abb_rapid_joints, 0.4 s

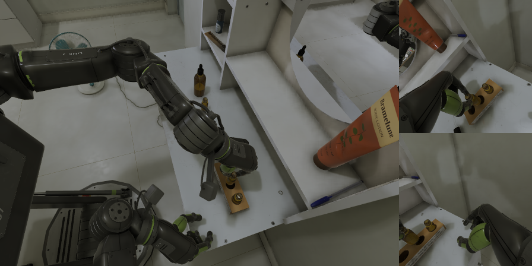R joints 77 33 -100 129 -159 111 -7, 468 -119 56, 65 29 -70, 41 -91 0, 17, tips 15 24 124, 15 69 125, 6 43 74, -10 40 66, -22 39 60. L joints 82 15 -78 87 49 -82 61, 571 -12 100, 1 1 -100, -99 15 -1, 4, tips 16 -33 124, 16 -58 126, 7 -45 63, -10 -43 56, -22 -42 50. Torso joints 279. Base. Camera 428 -161 594, 13 50 -86, 98 -19 4
T_ROB_R: MoveAbsJ [77.2,32.7,-100.2,128.9,-159.1,111.1,-7.4], vmax, fine, tool0;
T_ROB_R: g_MoveTo 17.3;
T_ROB_R: Set_thumb [14.7,23.8,124.2];
T_ROB_R: Set_index [15.3,68.8,125.0];
T_ROB_R: Set_middle [6.4,43.5,74.4];
T_ROB_R: Set_ring [-9.9,40.3,66.3];
T_ROB_R: Set_little [-21.6,39.2,60.1];
T_ROB_L: MoveAbsJ [82.3,15.2,-77.8,86.7,49.0,-81.6,61.0], vmax, fine, tool0;
T_ROB_L: g_MoveTo 3.7;
T_ROB_L: Set_thumb [15.8,-33.1,123.9];
T_ROB_L: Set_index [15.7,-58.3,125.7];
T_ROB_L: Set_middle [6.8,-45.2,62.8];
T_ROB_L: Set_ring [-10.0,-43.1,55.8];
T_ROB_L: Set_little [-21.9,-41.8,50.4];
Set_torso [278.7];
Set_base [0.0,0.0,0.0];

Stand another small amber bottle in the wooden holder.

T_ROB_R: MoveAbsJ [77.1,32.7,-100.3,128.8,-159.3,110.9,-7.3], vmax, fine, tool0;
T_ROB_R: Set_thumb [14.8,23.7,124.2];
T_ROB_R: Set_index [15.1,69.1,125.0];
T_ROB_R: Set_ring [-9.9,40.3,66.4];
T_ROB_R: Set_little [-21.4,39.2,60.1];
T_ROB_L: MoveAbsJ [81.7,13.9,-78.5,85.8,48.0,-80.9,61.9], vmax, fine, tool0;
T_ROB_L: g_MoveTo 0.0;
T_ROB_L: Set_thumb [16.4,-45.2,120.5];
T_ROB_L: Set_index [17.8,-46.0,121.2];
T_ROB_L: Set_middle [6.7,-45.2,62.7];
T_ROB_L: Set_ring [-10.3,-42.4,56.1];
T_ROB_L: Set_little [-21.3,-41.3,50.7];
Set_torso [279.8];
